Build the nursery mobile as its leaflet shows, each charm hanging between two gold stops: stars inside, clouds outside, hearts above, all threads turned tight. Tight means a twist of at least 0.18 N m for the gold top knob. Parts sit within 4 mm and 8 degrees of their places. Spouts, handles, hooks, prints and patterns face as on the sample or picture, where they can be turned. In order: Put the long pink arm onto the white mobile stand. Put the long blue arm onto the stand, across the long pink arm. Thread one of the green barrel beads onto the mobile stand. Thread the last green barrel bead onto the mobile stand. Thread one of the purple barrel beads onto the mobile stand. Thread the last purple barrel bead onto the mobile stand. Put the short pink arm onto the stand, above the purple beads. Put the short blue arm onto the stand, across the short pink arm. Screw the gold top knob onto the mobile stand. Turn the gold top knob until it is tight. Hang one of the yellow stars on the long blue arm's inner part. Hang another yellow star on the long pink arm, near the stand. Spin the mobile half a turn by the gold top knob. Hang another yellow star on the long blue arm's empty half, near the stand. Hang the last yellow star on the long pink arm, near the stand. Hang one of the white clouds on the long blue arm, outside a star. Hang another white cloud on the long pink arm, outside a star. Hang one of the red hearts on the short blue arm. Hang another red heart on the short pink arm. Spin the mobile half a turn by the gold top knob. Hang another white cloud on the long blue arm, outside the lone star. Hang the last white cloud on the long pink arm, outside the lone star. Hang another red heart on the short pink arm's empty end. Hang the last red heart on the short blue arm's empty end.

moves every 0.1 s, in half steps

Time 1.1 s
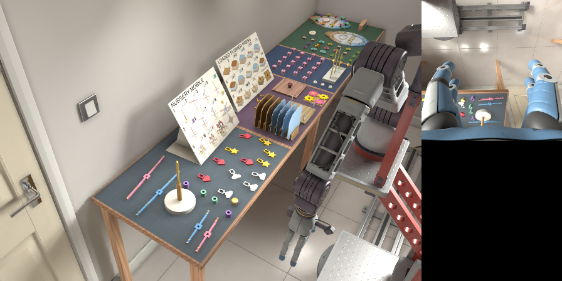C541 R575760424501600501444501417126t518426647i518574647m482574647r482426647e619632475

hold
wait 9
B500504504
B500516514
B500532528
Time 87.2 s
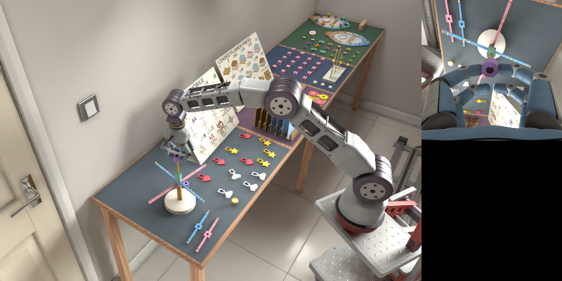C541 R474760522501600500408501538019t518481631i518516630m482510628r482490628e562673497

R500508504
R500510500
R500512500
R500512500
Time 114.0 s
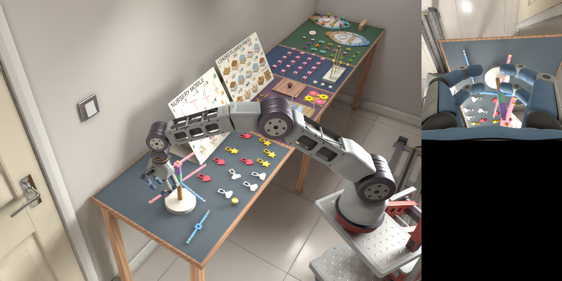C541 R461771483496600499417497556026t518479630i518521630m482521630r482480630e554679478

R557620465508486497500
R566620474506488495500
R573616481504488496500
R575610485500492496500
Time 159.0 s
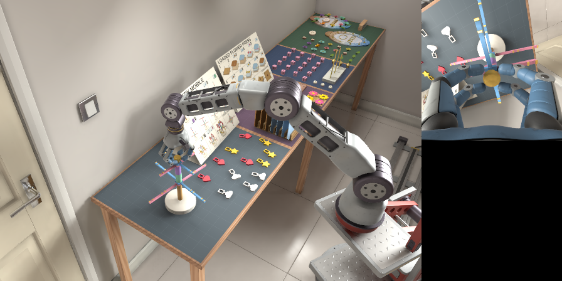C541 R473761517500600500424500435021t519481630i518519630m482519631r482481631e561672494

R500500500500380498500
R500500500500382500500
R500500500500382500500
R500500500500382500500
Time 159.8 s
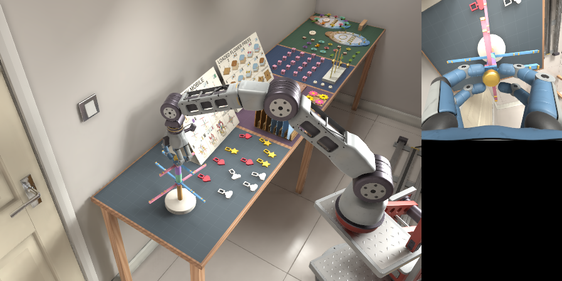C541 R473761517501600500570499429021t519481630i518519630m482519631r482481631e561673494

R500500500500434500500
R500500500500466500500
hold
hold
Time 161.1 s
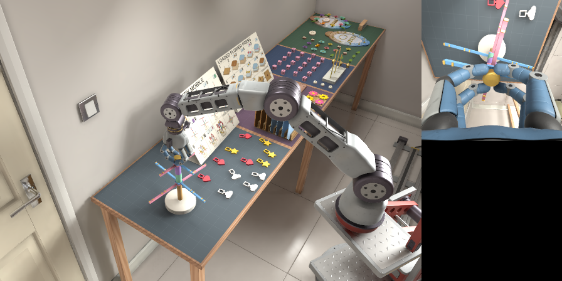C541 R473761517501600500588499452006t519488631i518511631m482510631r482490631e561673494

Rt500499500i500501500m500495500r500501500
Rt500500499i500498499m500499499r500502499
Rt500503498i500494497m500496497r500505497
Rt500505497i500491495m500494495r500508495
hold
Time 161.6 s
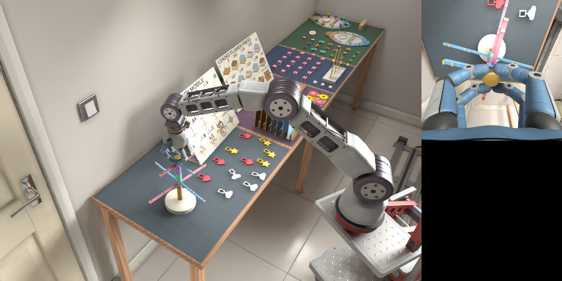C541 R473761517501600500588499452004t519489630i518509631m482507630r482492630e561673494

R500500500500516500500t500505498i500492496m500494497
R500504500500540500500i500492496m500493497r500507497
R500508502500570500500i500492496
R500514502500598500500t500504498i500492496m500493496r500507496
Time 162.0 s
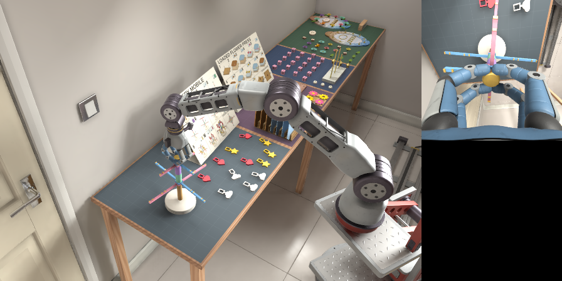C541 R473762517501600500573500432001t519491629i518508630m482506629r482493629e561673494

R500514500498614500500t500505498i500491496m500492496r500508496
R500514500498620500500t500505497i500490495m500491495r500509495
R500514500500620500500r500509496
R500514502500620500500
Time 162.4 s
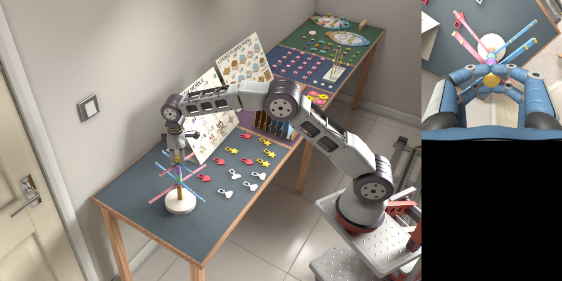C541 R473762517500600500501500400000t519491628i518507629m482506629r482494629e561673494

R500512500498620500500
R502512500498620500500
R502512500498620498500
R502512500498620498500
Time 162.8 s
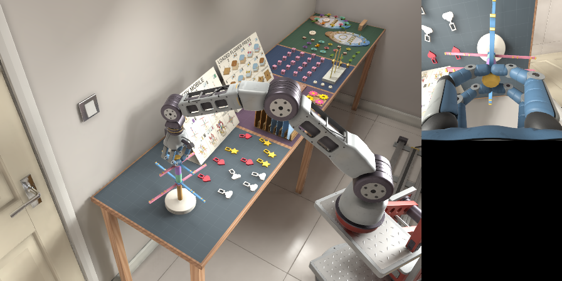C541 R473762517500600500427500431000t519492628i518507629m482506629r482494629e561673494

R502512500498620498500
R502512500500620500500
R502512500500620500500
R502512498500620500500
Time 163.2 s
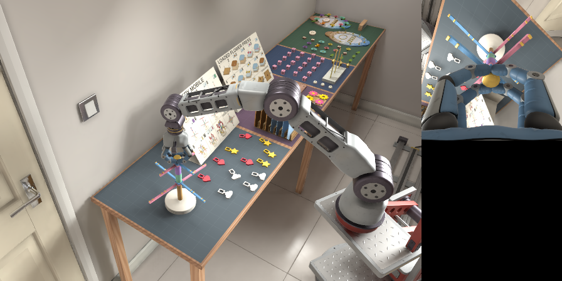C541 R473762518500600501400500507000t519492628i518507629m482506629r482494629e561673494

R502512498498620498500
R502512498498620500500
R502512498498620500500
R502512498500620500500
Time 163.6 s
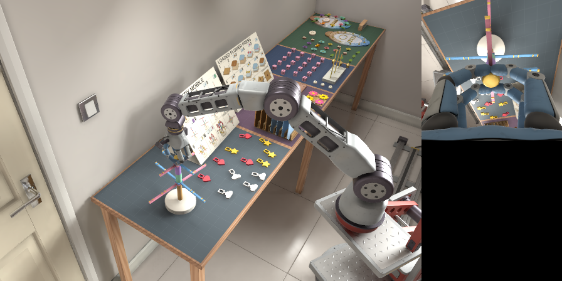C541 R473762518500600500438500579000t519492628i518507629m482506629r482494629e561673495

R500512498500620498500
R500512496500620500500
R500512496498620500500
R500512496498620500500
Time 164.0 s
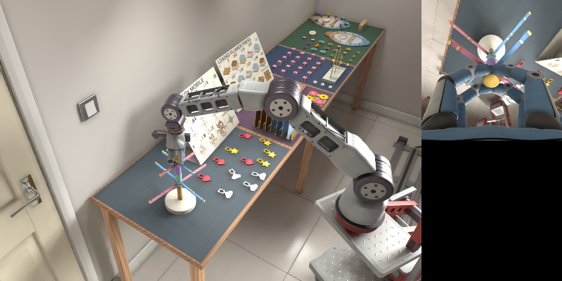C541 R473762518500600500516500599000t519492628i518507629m482506629r482494629e561673494

R500512498500620500500
R498512498500618500500
R498512498500618500500
R498512498500620500500
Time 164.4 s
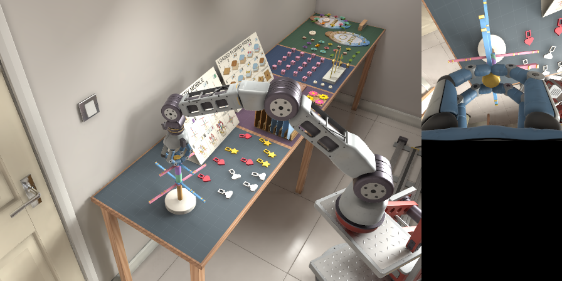C541 R473762518500600500583500555000t519492628i518507629m482506629r482494629e561673494

R498512498500604498500
R498512498498580498500
R498512500500548500500
R498512500500522500500
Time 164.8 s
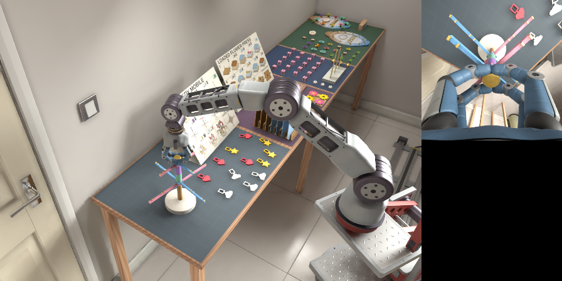C541 R473762517500600500600500501000t519492628i518507629m482506629r482494629e561673494

hold
hold
R500500500500500500500
hold
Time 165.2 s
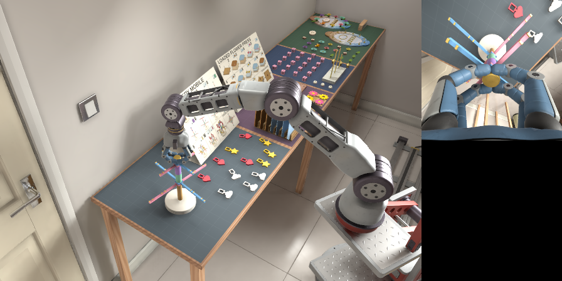C541 R473762517500600500600500498000t519492629i518507629m482506629r482494629e561673494

R498502500
hold
hold
R500500500
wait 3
R500500500m500492495r500508495
Rt499505498i500490495m500491495
Rm500492495r500507495
Rr500508495
Rt500505497
Rt500501499i500496497m500498498r500502498
Rt500494500i500505499m500508500r500492500
Rt500490502i500511501m500514501r500486501
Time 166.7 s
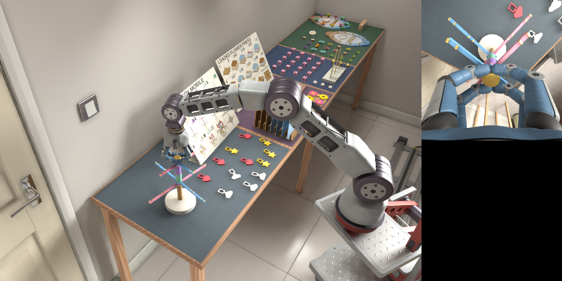C541 R473762517500600500600500498002t518490629i518508629m482507629r482493629e561672494

Rt500490502i500512501m500514502r500486502
Rt500493501i500511502r500488502
Rt500498500i500504501m500503501r500496501
Rt500501500r500501500
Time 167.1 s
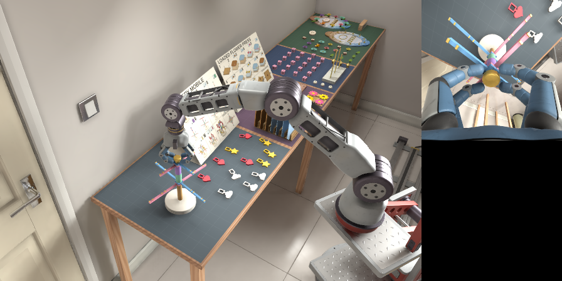C541 R473762517500600500600500498024t518480631i518520631m482520631r482479631e561672494

R500502500500496500500i500499500m500499500r500502500
R500504500500474498500
R498506500500448498500m500498500r500501500
R498500500500418500500
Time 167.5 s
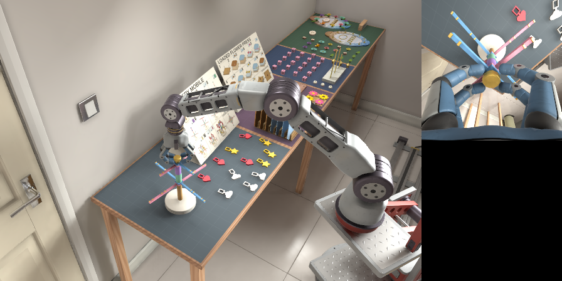C541 R473763518501600500599499515021t518482631i518519631m482520631r482481631e561673494

R500492500500396500500
R502490500500384500500
R500496500500380500500
R500498500500380500500
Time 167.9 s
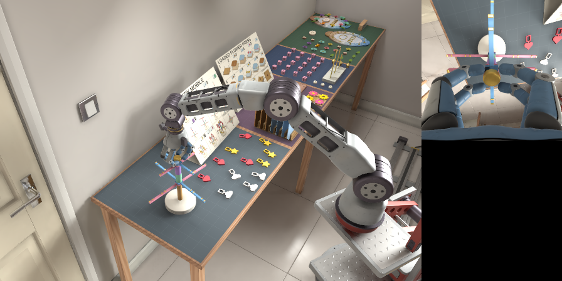C541 R473761517501600500561500580021t518482631i518519631m482518631r482481631e561673494

R500500500500380500500
R500500500500382500500
R500500500500382500500
R500500500500380500500
